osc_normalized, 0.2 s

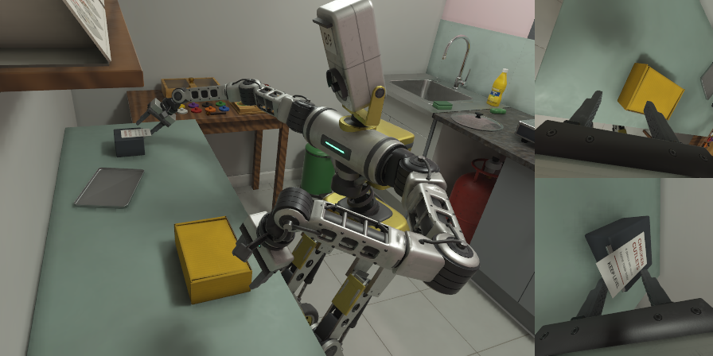R 380 -811 97, 61 -40 -69, 69 -16 71, 56. L 493 175 180, 15 -42 -90, 0 -91 42, 70. Base. Camera 830 683 742, -51 -70 -49, -83 55 7

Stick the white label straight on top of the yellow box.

[0.000, 0.000, 0.000, 0.000, 0.000, 0.000, -0.02, 0.000, 0.000, 0.000, 0.000, 0.000, 0.000, -0.27, 0.000, 0.000, 0.000]
